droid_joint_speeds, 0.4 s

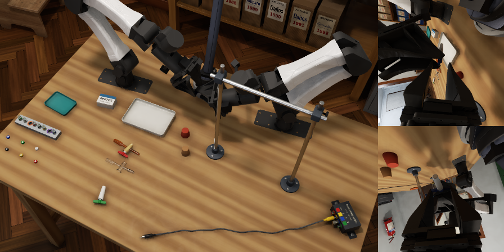R joints 77 -34 144 14 87 7, 114 -3 906, 13 82 -56, -96 25 14, 39. L joints 60 -44 163 -3 71 79, 116 15 903, 15 -90 -41, -3 41 -91, 33. Camera 995 286 2013, -54 -19 -82, -33 94 0

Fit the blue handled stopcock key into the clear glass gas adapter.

[0.00, 0.00, 0.00, 0.00, 0.00, 0.00, 0.50, 0.08, 0.08, 0.01, -0.10, 0.06, 0.03, 0.56]
